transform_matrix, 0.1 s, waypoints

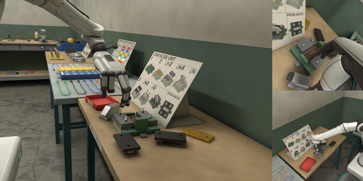R 536 258 101, -1 1 -100, 41 -91 -1, 120, tips 21 -4 176, 34 137 178, 9 137 178, -14 57 93, -31 56 84. Base. Camera 316 -655 389, 32 91 -26, 95 -32 4
matrix: 0.913 0.407 -0.007 0.536 0.407 -0.913 0.005 0.258 -0.004 -0.007 -1.000 0.101; gripper: 0.120; thumb: 0.021 -0.004 0.176; index: 0.034 0.137 0.178; middle: 0.009 0.137 0.178; ring: -0.014 0.057 0.093; little: -0.031 0.056 0.084
base: 0.000 0.000 0.000

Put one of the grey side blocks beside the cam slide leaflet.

matrix: 0.945 0.326 -0.011 0.539 0.326 -0.945 -0.005 0.234 -0.012 0.001 -1.000 0.101; middle: 0.009 0.138 0.178; little: -0.030 0.056 0.084
